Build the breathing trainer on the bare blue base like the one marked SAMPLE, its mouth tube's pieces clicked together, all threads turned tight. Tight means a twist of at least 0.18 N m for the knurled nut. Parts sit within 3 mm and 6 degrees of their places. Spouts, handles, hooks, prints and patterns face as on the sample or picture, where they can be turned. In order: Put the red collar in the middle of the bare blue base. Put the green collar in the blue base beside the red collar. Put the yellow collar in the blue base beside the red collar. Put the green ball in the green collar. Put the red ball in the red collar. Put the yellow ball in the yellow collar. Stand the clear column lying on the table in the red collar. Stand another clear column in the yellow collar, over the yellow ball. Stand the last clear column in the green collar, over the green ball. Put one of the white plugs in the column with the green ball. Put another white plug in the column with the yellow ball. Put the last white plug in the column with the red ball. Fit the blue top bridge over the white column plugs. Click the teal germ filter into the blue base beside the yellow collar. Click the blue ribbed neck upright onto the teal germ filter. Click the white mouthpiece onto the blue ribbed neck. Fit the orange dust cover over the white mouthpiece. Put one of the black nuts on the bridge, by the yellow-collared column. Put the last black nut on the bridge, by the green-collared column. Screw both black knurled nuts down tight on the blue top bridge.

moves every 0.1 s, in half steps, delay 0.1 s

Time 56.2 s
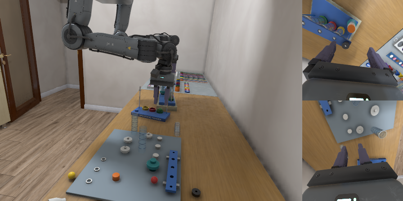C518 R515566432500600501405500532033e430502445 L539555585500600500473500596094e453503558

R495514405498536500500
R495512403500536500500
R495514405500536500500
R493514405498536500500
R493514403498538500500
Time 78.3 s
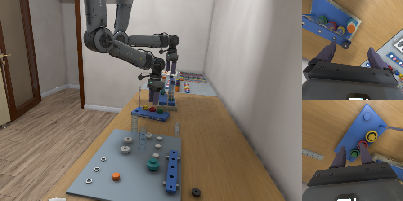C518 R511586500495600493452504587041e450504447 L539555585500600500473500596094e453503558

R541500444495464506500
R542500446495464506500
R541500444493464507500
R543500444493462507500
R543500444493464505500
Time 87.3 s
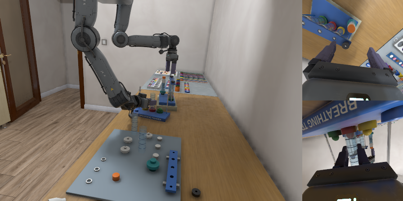C518 R510588512564525573425499566029e434503448 L539555585500600500473500596094e453503558

R502504500492500503500
hold
R500504500
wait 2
R500504500500500500510
R500504500500500500508
hold
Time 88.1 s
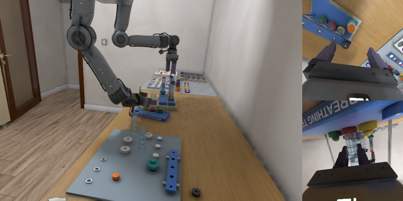C518 R511588512563528572425500566029e432502449 L539555585500600500473500596094e453503558

hold
hold
hold
R498488500
R500468500
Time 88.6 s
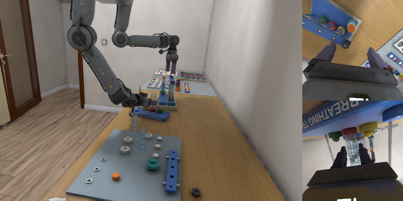C518 R511588512563528572425500566037e431502449 L539555585500600500473500596094e453503558

R500444500
R500420500
R496418498493500505500e416466531
R491436493482500516500
R489460487475502521500
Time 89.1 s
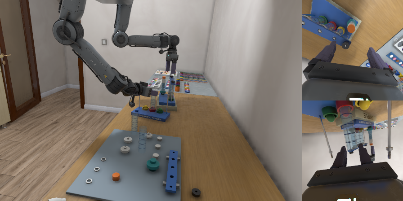C518 R510572512562531572425500566037e416497453 L539555585500600500473500596094e453503558

R490482483473502523500
R488498485473500523500
R486506484473500523500
R486510484471500525500e484490496
R486512484471500525500e491496491
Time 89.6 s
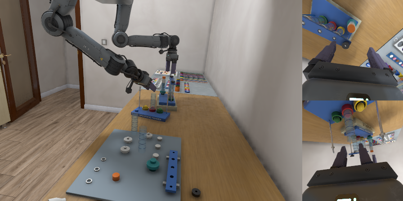C518 R506568507551564558425500566037e403489459 L539555585500600500473500596094e453503558

R486514482473500523500
R486514484473500521500
R487512486478500520500
R491510489484500514500
R495506493489500509500
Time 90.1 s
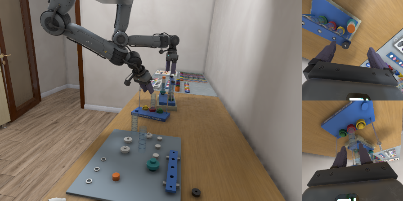C518 R502571503535584540425500566037e403489460 L539555585500600500473500596094e453503558

hold
hold
hold
B500502495
B500508482
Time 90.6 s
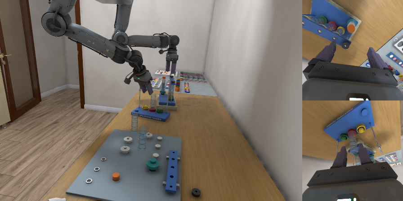C518 R502572503533587537425500566037e403489459 L539555585500600500473500596094e453503558

B501514464
B502520450
B503523442
B503522442
B502519450
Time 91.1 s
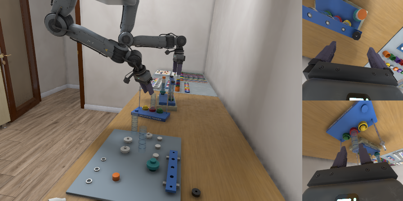C518 R504572503538587532435500576037e400489474 L553555578500600500487500599094e463503564

B501514464
B501507482
hold
hold
hold
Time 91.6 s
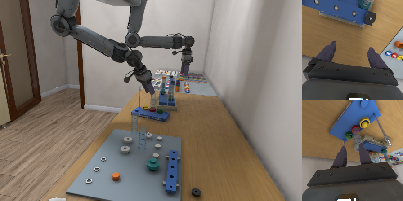C518 R505572502542587528444500583037e399489486 L563555572500600500498500600094e472503568

hold
hold
R498482496500500500505
R500468486500502502500
R497480451497508508500
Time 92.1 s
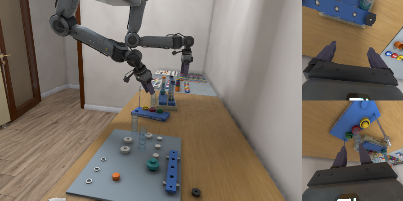C518 R505570502542587528444500583037e398489486 L562555572500600500498500600094e472503568

R495496419494512513500
R495502401494514515500e514508498
R494506397494514515500e522510502
R494508397494514515500
R494506395494516515500
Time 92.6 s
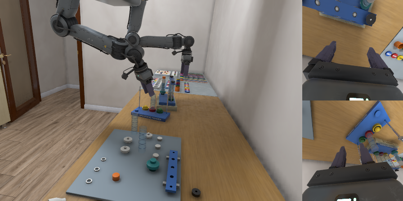C518 R504568478533593519455498589042e402491485 L562555572500600500498500600094e472503568

R494504395494516515500
R494506397494516517500
R494508397494516517500
R494506395494514515500
R492506394494514515500
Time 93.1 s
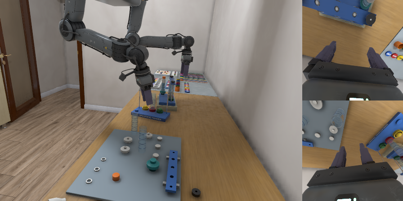C518 R502570451521597511468497595042e411495482 L562555572500600500498500600094e472503568

R492506394494516517500
R492504394492516517500
R494504397492514515500
R493508403494514515500
R494510411494514513500
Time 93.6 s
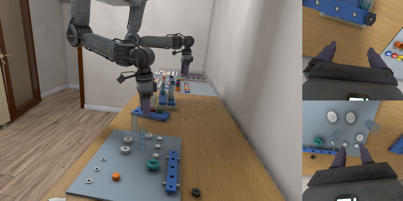C518 R500571422507600503482498598042e422501471 L562555572500600500498500600094e472503568

R495518439495508509500
R497528472
R499520494500502502500
hold
hold
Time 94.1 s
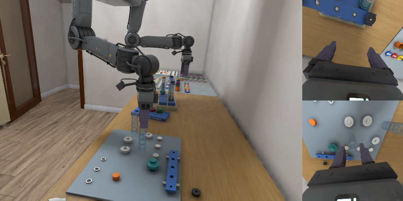C518 R499576408500600500489500599042e428503460 L562555572500600500498500600094e472503568

R500512500
R500522500
R502526500
R502528500
R500526500
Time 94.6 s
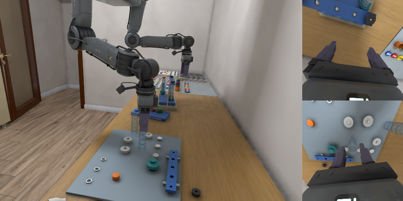C518 R499581408499600500489500599042e428504459 L562555572500600500498500600094e472503568

R500522500
R500512500
R500504500
hold
hold
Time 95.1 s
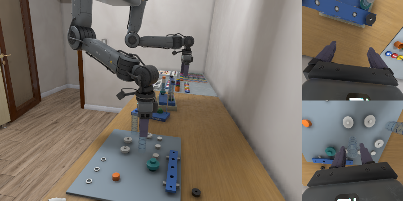C518 R499585408500600500489500599042e429504458 L562555572500600500498500600094e472503568

R500500500500498498495
hold
R500500500500500500500
R500498500500502500495
hold
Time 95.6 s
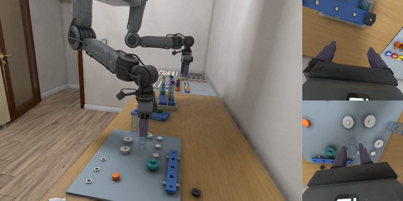C518 R499585408500600500489500599033e428504458 L562555572500600500498500600094e472503568

R500500500500500500495
hold
R500502500500500500495
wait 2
R500498500
R500480500
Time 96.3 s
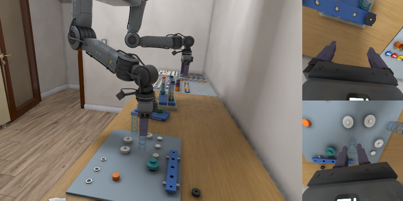C518 R499585408500600500489500599029e429504458 L562555572500600500498500600094e472503568

R500456504
R501430512
R499412526
R499412548502498500500
R498424570504498500500
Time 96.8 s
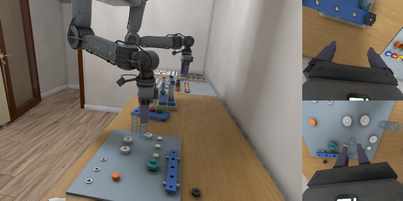C518 R499570411501600500489500599029e426503463 L562555572500600500498500600094e472503568

R500448593506498499500
R500468605506498499500
R497486610506498499500
R497496610506498497500
R499500613506498497500
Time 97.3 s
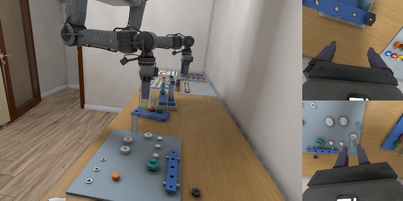C518 R499557439502600505487496599029e412499470 L562555572500600500498500600094e472503568

R499500613506498499500
R499502611506500499500
R499502611508500497500
R499500611508498497500
R499500613506498497500
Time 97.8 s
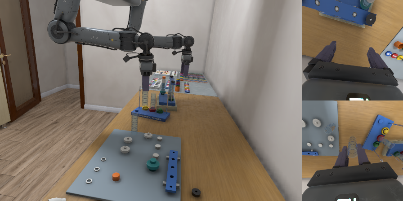C518 R498557470504599510486490599029e406498463 L562555572500600500498500600094e472503568

R499500611506498499500
R500502609506498499500
R499512611506498497500
R498528602506498497500
R499552580
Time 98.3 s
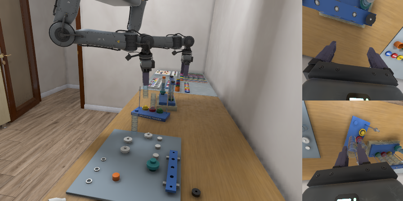C518 R498559501506599515484486598029e413501454 L562555572500600500498500600094e472503568

R502570557504500498500
R501566530
R499550510e504500519
R502526500
hold
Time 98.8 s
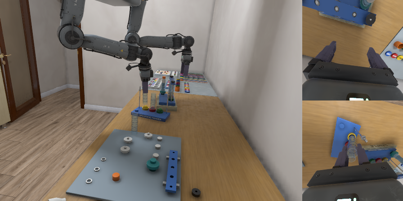C518 R497574512507598518484484597029e417502457 L562555572500600500498500600094e472503568

hold
hold
R502512502
R504524502
R504520502502500498500
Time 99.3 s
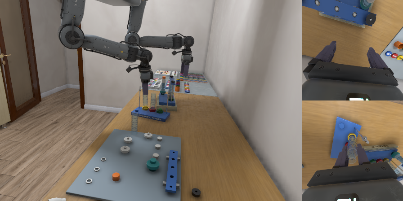C518 R498577512507598518484484597029e418502459 L562555572500600500498500600094e472503568

R502510500
hold
R498502496
R498502496
R498504498498500502500
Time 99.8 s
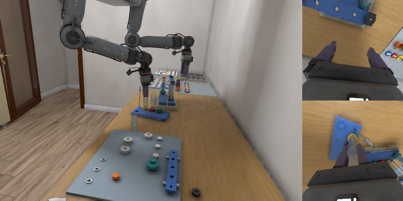C518 R498579512508598519484483597029e417502459 L562555572500600500498500600094e472503568

R504502504491500505500
R505502511483500506500
R506504515479500508500
R506504515481500508500
R505504511487500505500
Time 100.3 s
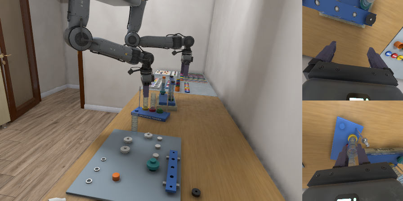C518 R499580514503600508484493599029e427503457 L562555572500600500498500600094e472503568

R500504504492500503500
hold
hold
hold
R500502500500500500510
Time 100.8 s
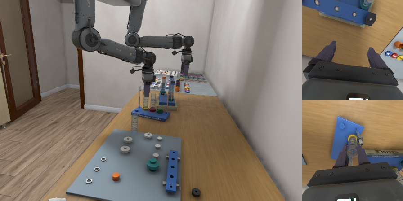C518 R499580515501600501484500599029e433504457 L562555572500600500498500600094e472503568

R500502500500500500508
hold
hold
hold
hold
R500488500
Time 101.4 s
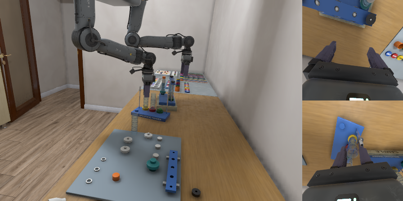C518 R499581515500600500484500599037e433504457 L562555572500600500498500600094e472503568

R500468498
R498454480500502500505
R494450451500504500500
R487466422500506502500
R483490401500508502500
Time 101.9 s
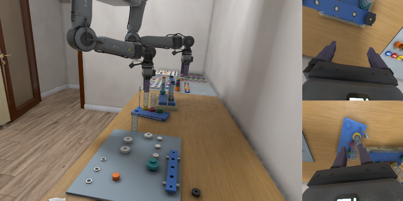C518 R498570508501600501487499599038e431504452 L562555572500600500498500600094e472503568

R482508395500508500500
R484514394498508500500
R484512394498510500500
R486512394500510500500
R484512394500508500500
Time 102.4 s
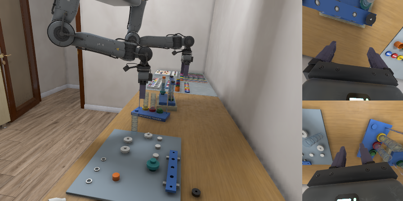C518 R494572478500600501495499600042e413500446 L562555572500600500498500600094e472503568

R486512396498508500500
R486510396498508500500
R485510398498508500500
R486510414498508500500
R489508436498506500500
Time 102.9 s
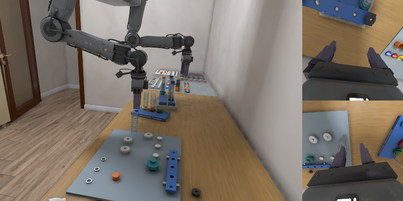C518 R489575450500600500503500600042e403497458 L562555572500600500498500600094e472503568

R494504463500504500500
R498502486
R500500498
hold
hold
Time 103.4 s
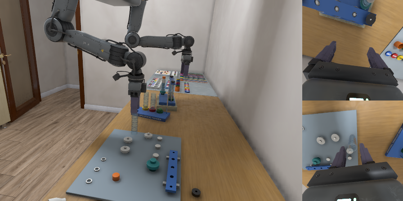C518 R488576443500600500505500600042e403497463 L562555572500600500498500600094e472503568

hold
R502512500
R504524498
R504528498
R502526500
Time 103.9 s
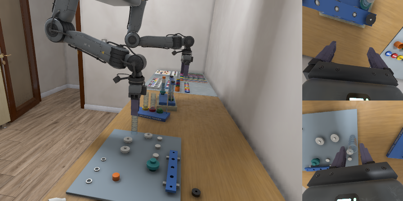C518 R489580443500600500505500600042e404497463 L562555572500600500498500600094e472503568

R500524502
R500522500
R500512500
hold
hold
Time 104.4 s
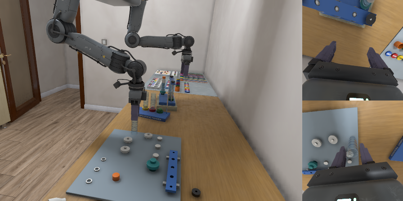C518 R489585443500600500505500600042e406498462 L562555572500600500498500600094e472503568

hold
R500500500500500500495
hold
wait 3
R500500500500500500495
hold
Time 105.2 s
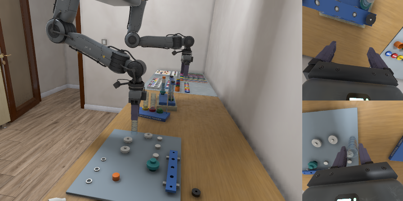C518 R489585443500600500505500600037e406498462 L562555572500600500498500600094e472503568

R500500500500500500495
hold
R500500500500500500495
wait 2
R502498500
R502482502
R505466509
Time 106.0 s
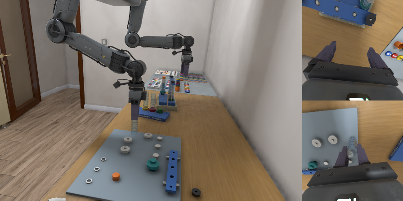C518 R489585443500600500505500600029e406498462 L562555572500600500498500600094e472503568

R516468536502496498500
R533474564504492498500
R543480581506492497500
R544486588508492497500
R544490592508492497500
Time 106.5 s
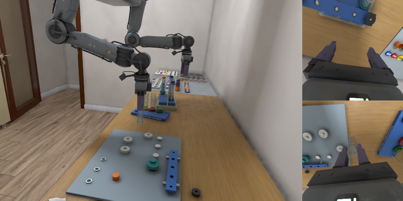C518 R495577455502600503501497600029e407499460 L562555572500600500498500600094e472503568

R548488592509492495500
R548488590509492495500
R546488592508490497500
R546488592506490497500
R544488588507492495500
